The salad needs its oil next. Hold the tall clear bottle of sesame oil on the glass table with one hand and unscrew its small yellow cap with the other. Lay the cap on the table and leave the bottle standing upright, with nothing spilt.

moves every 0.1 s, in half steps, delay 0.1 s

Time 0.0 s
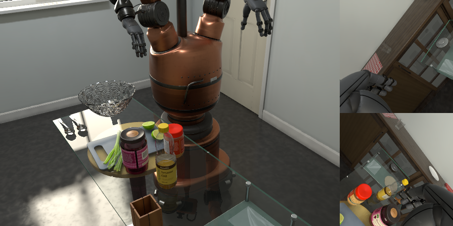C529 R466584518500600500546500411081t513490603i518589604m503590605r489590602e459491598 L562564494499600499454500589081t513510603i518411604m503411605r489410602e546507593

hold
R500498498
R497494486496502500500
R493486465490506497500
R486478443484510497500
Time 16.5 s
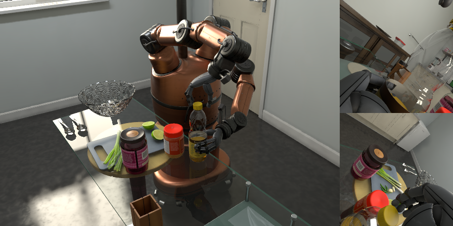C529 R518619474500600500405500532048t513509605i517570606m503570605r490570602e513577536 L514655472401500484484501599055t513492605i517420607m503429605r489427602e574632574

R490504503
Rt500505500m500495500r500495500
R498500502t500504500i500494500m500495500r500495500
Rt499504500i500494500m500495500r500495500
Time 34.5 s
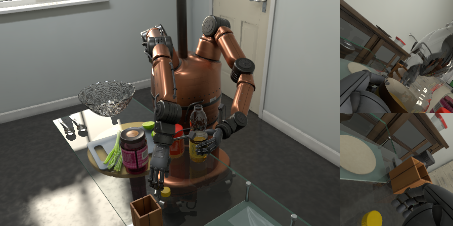C529 R486663431500600500469500405047t513510605i518569606m503569606r490569602e484585525 L515655472401500484484500599081t512511603i518412605m503410605r489410602e574632574

R502448502 L556498508
R502456502 L565494511
R500472500 L573478511
L571464511
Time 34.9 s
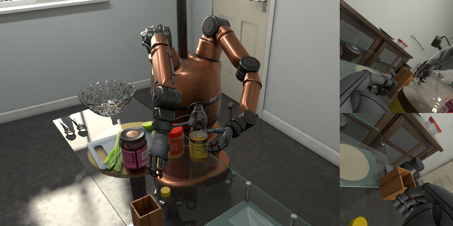C529 R486651431500600500469500405047t513510605i518569606m503569606r490569602e483578527 L526654474401500484484500599081t512511603i518414605m503410605r489410602e582631576

L563456511
L553454510
L548456508
L542462507
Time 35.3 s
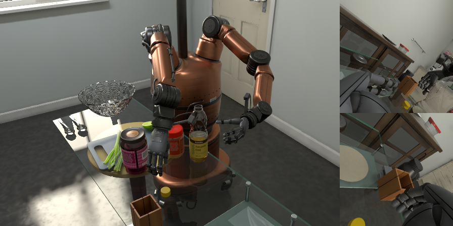C529 R486650431500600500469500405047t513510605i518569606m503569606r490569602e483577527 L540646476401500484484500599081t512511603i518414605m503410605r489410602e594624580

L536466507
L530472504
L518484503
hold
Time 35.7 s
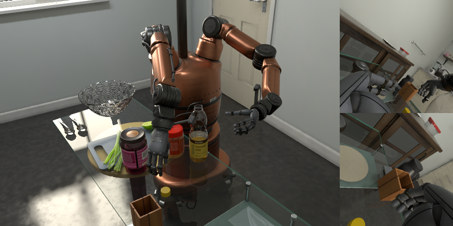C529 R486650431500600500469500405047t513510605i518569606m503569606r490569602e483577527 L548638478401500484484500599081t512511603i518414605m503410605r489410602e600619582

hold
hold
hold
hold
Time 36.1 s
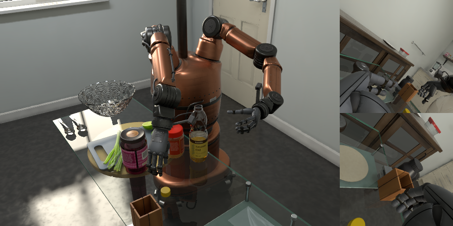C529 R486650431500600500469500405047t513510605i518569606m503569606r490569602e483577527 L549638478401500484484500599081t512511603i518414605m503410605r489410602e600618582

hold
hold
hold
hold
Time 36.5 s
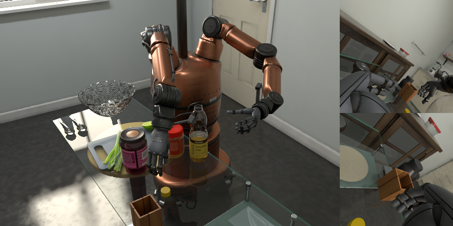C529 R486650431500600500469500405047t513510605i518569606m503569606r490569602e483577527 L549638478401500484484500599081t512511603i518414605m503410605r489410602e600619582

hold
hold
hold
hold
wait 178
done
